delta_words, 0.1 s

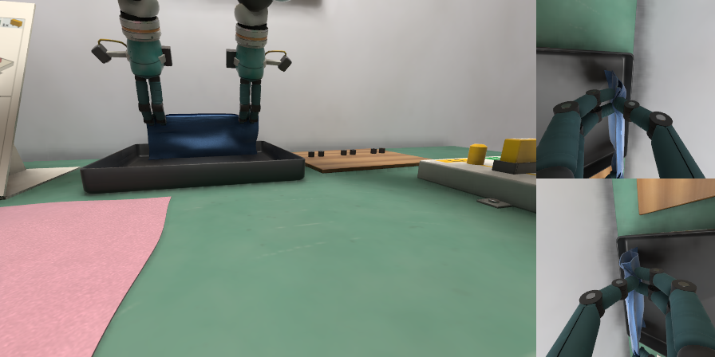R -51 -2 592, -13 87 48, 18 49 -85, 0, tips 0 9 140, 12 20 145, -12 19 145. L -233 -2 547, -13 87 48, -21 -49 84, 0, tips 0 -8 141, 12 -22 145, -12 -21 146. Base. Head -14 14. Camera 102, 0 25 97, 100 0 0

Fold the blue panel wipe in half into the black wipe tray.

R right 3 down 7 near 11 tipnear 1t500521483i500477490m500476489 L right 3 down 6 near 12 tipnear 1t500477481i500524490m500525490 B500500500
